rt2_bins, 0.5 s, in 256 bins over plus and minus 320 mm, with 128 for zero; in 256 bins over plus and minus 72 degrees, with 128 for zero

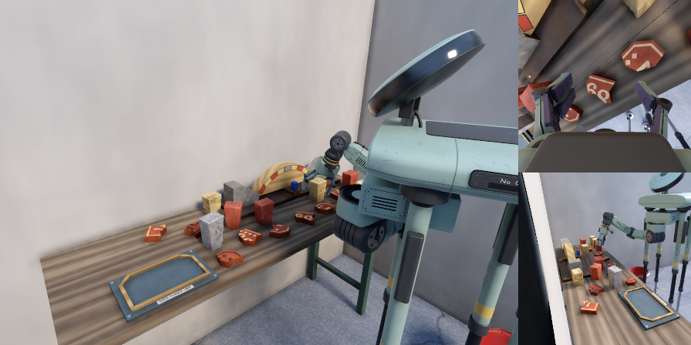R 460 -380 130, 35 -9 -93, -86 -44 -28, 99. Base. Camera 147 793 657, 42 -84 -36, -89 -45 1

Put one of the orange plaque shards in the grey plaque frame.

0 120 100 102 110 145 159 45 128 128 128
